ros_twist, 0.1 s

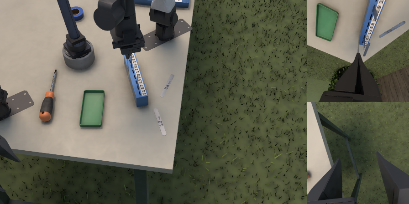R 346 -349 115, 36 35 -87, 65 -76 -4, 75. L 212 64 165, 26 -9 -96, 33 95 0, 0. Camera 898 -306 970, -50 34 -80, 55 83 0

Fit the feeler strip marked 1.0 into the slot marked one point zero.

right_twist: {linear: {x: 0.000, y: 0.000, z: 0.000}, angular: {x: 0.00, y: 0.00, z: 0.00}}
right_gripper: {position: 0.075}
left_twist: {linear: {x: -0.193, y: 0.068, z: 0.010}, angular: {x: -0.03, y: -0.01, z: -0.06}}
left_gripper: {position: 0.000}
